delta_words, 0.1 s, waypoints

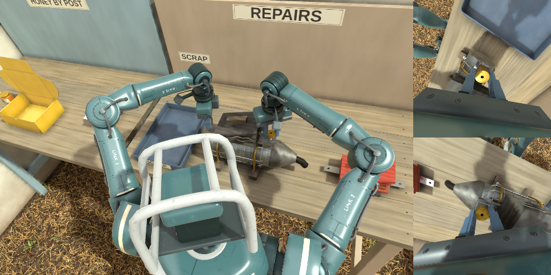R 116 739 622, -1 100 1, -98 -1 -21, 28. L -91 740 703, 1 100 0, 7 0 100, 28. Base. Camera 921, -10 76 65, 99 13 0

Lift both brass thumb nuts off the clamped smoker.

R up 2 cw 1 close 7 L up 4 cw 1 close 8 B500500500
